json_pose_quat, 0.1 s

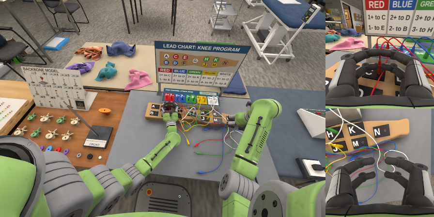R 489 -361 895, 25 -5 -97, -18 -98 0, 20, tips 19 -17 131, 18 18 131, -18 18 131, -18 -18 130. L 634 26 854, 99 17 1, 17 -99 0, 0, tips 18 6 131, 18 -5 130, -18 -10 129, -18 10 129. Base. Camera 103 7 1543, 57 6 -82, 11 -99 0
{"right": {"position": [0.489, -0.361, 0.895], "rotation": [0.013, 0.987, -0.090, 0.130], "gripper": 0.020, "thumb": [0.019, -0.017, 0.131], "index": [0.018, 0.018, 0.131], "middle": [-0.018, 0.018, 0.131], "ring": [-0.018, -0.018, 0.130]}, "left": {"position": [0.634, 0.026, 0.854], "rotation": [0.058, -0.702, -0.061, -0.707], "gripper": 0.000, "thumb": [0.018, 0.006, 0.131], "index": [0.018, -0.005, 0.130], "middle": [-0.018, -0.010, 0.129], "ring": [-0.018, 0.010, 0.129]}, "base": [0.000, 0.000, 0.000]}

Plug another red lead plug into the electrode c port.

{"right": {"gripper": 0.019}, "left": {"position": [0.631, 0.027, 0.840], "rotation": [0.059, -0.705, -0.060, -0.705], "thumb": [0.018, -0.012, 0.115], "index": [0.018, 0.022, 0.108], "middle": [-0.018, 0.017, 0.110], "ring": [-0.018, -0.016, 0.110]}}
